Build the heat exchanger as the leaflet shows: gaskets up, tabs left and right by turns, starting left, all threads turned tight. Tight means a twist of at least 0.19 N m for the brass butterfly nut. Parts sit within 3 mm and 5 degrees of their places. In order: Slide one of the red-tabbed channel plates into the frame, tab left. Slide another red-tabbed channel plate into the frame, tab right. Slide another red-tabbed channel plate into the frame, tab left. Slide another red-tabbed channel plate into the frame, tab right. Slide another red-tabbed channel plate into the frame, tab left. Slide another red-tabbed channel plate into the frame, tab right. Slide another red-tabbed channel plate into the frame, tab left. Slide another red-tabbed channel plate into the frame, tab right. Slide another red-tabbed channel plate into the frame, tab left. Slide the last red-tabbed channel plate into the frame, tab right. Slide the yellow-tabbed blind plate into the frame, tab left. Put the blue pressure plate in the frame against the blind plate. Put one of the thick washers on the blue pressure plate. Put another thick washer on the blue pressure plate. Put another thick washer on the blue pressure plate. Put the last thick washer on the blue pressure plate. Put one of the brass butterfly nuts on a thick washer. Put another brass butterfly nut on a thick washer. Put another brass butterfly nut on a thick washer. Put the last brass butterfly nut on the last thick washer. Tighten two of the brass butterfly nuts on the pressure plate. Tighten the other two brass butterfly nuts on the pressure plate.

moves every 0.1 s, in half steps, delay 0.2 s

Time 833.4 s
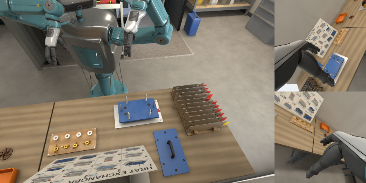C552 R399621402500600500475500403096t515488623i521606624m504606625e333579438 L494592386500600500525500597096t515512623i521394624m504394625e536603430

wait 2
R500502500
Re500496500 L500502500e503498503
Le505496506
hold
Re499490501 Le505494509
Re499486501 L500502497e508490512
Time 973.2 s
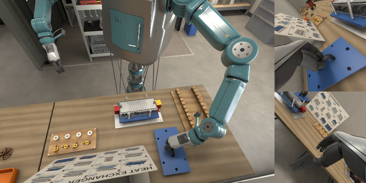C552 R394640399500600500534501406032t515523625i524570626m506570625e372575490 L545666303501600500598499521002t515460624i523443625m506443625e593575356

L492390546
L488400563
L486420576
L486446579
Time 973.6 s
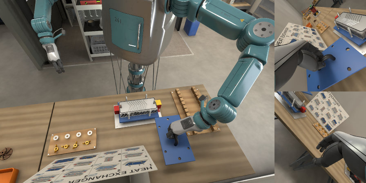C552 R394640399500600500534500406032t515523625i524570626m506570625e372575490 L543644312500600500598500521002t515460624i523443625m506443625e605564365

L485466572
L489482555
L491488534
L495492515
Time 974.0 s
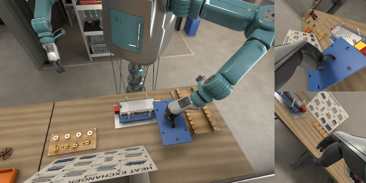C552 R394640399500600500534500406032t515523625i524570626m506570625e372575490 L541638325500600500598500521002t515460624i523443625m506442625e611560372

hold
hold
L499490501
B500500501
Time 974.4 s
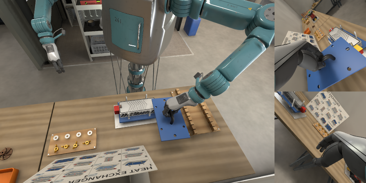C552 R394640399500600500534500406032t515523625i524570626m506570625e372575490 L540638328500600500598500521002t515460624i523443625m506442625e612559374

B500499506
B501498517
B502496530
B502494541
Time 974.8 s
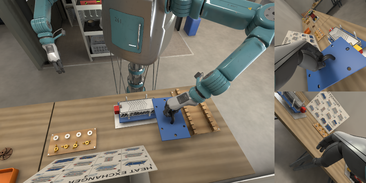C552 R395640397500600500536500407032t515523625i524570626m506570625e371575487 L542638329500600500597500523002t515460624i523443625m506442625e613559377

B502493551
B503492559
B504491566
B504490571
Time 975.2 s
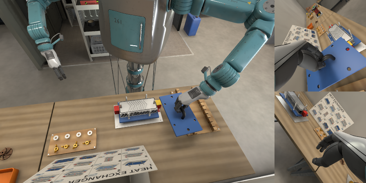C552 R402640382500600500550500413032t515523625i524570626m506570625e364575467 L557638338500600500593500537002t515460624i523443625m506442625e620559395

L499490501 B504490574
B505490575
B505490574
B504490570
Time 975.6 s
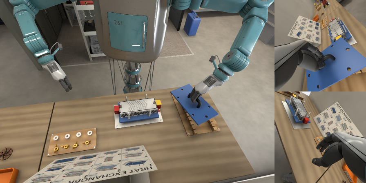C552 R415640362500600500568501427032t515523625i524570626m506570625e359575436 L577638354500600500582500557002t515460624i523443625m506442625e625559424

B503491565
B503492558
B503493549
B502495539
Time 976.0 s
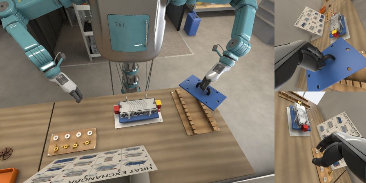C552 R431640347500600500581501442032t515523625i524570626m506570625e361575408 L591638372500600500569500573002t515460624i523443625m506442625e624559451

B502497528
B501498516
hold
hold
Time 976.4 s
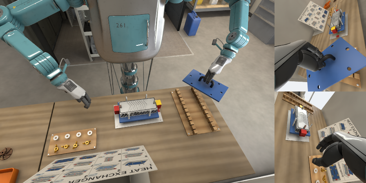C552 R440640341499600500586501450032t515523625i524570626m506570625e364575396 L596638381500600500562500579002t515460624i523443625m506442625e622559462

hold
hold
hold
L492490500500498500500
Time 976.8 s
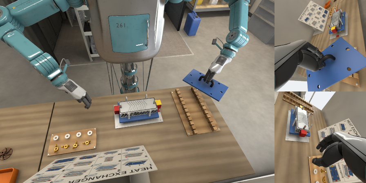C552 R439640341500600500586500450032t515523625i524570626m506570625e364575396 L596638381500600500562500579002t515460624i523443625m506442625e622559462

L480490497500496500500
L466490491500492500500
L452490487500488500500
L434490483500482500500
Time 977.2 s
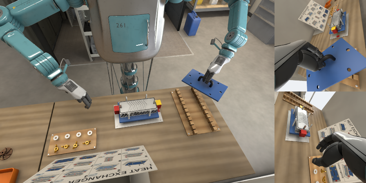C552 R439640341500600500586500450032t515523625i524570626m506570625e364575396 L593638380500600500559500581002t515460624i523443625m506442625e622560461

L417490479500478500500
L403488473499474501500
L398488470499472501500
L389490467499470501500
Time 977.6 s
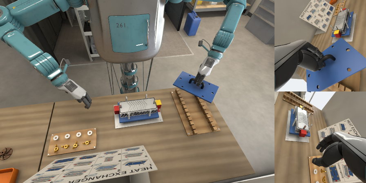C552 R439640341500600500586501450032t515523625i524570626m506570625e364575396 L577638375500600501546499589002t515460624i523443625m506442625e622563453

L379490465497466500500
L372488461497464500500e457562370
L372488461497464500500e436562359
L372488464499464501500e413564362
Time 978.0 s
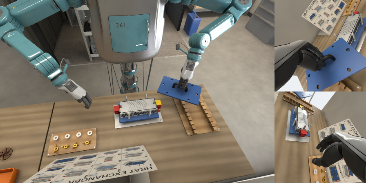C552 R439640341499600500586501450032t515523625i524570626m506570625e364575396 L552638368500600500524500597002t515460624i523443625m506442626e618574431

L372490464499464501500e392562368
L378492467499468501500e380554388
L388494468499470499500e377542407
L402496475499474499500e387532430
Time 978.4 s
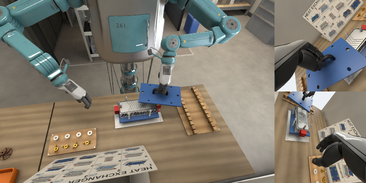C552 R439640341499600500586501450032t515523625i524570626m506570625e364575396 L525639359500600500499500600002t515460624i523443625m506442626e596588403

L417498479499478501500e402524452
L435498484499484501500e426514468
L454496489499488501500e444508479
L472496494e464504488
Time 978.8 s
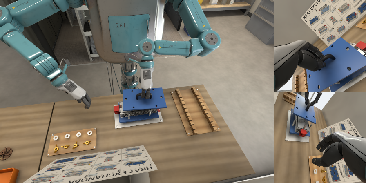C552 R439640341500600500586500450032t515523625i524570626m506570625e364575396 L507640354500600500482500598002t515460624i523443625m506442626e575594392

L486496497500496500500e483502494
L494494500e492500497
Le499498499
hold
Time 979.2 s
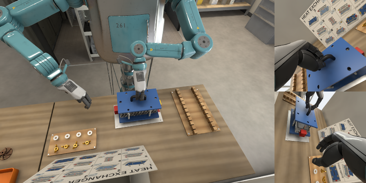C552 R439640341500600500586500450032t515523625i524570626m506570625e364575396 L503641353500600500478500598002t515460624i523443625m506442626e570595391

hold
hold
hold
L500492503
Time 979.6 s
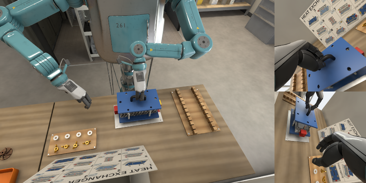C552 R439640341500600500586500450032t515523625i524570626m506570625e364575396 L503641353500600500478500598002t515460624i523443625m506442626e570595391

hold
Lt503488495m500507496
hold
hold
